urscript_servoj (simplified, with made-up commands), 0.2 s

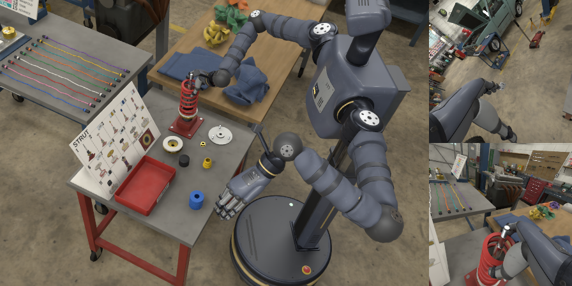R joints 63 53 -95 106 22 -95 155, 536 -355 244, 42 -7 -90, 12 -98 13, 67, tips 13 4 124, 24 90 125, 7 82 124, -10 42 57, -21 40 52. L joints 95 84 -70 117 71 -91 55, 471 429 551, 0 0 -100, -91 -42 0, 96, tips 15 12 123, 21 -106 124, 4 -106 125, -13 -107 122, -28 -104 102. Torso joints 859. Base. Camera 694 1038 1512, -14 -64 -76, -99 8 11
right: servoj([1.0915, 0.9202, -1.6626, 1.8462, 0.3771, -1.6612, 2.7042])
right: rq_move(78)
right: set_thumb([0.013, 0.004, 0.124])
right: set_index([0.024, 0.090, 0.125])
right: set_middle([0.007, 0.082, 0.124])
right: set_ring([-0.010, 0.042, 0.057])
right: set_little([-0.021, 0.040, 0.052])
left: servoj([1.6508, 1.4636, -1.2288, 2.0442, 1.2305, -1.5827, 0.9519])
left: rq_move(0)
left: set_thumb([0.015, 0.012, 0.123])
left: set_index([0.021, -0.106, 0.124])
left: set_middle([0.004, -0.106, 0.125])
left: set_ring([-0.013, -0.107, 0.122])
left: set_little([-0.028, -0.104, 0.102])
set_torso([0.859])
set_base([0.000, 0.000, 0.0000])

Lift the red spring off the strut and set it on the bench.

right: servoj([1.1414, 0.9477, -1.6590, 1.9019, 0.4094, -1.6945, 2.6909])
right: rq_move(121)
right: set_thumb([0.017, 0.038, 0.120])
right: set_index([0.023, 0.071, 0.124])
right: set_middle([0.006, 0.070, 0.122])
right: set_ring([-0.011, 0.043, 0.056])
right: set_little([-0.021, 0.041, 0.051])
left: servoj([1.6505, 1.4723, -1.2285, 2.0486, 1.2329, -1.5785, 0.9497])
set_base([0.000, 0.000, -0.0003])
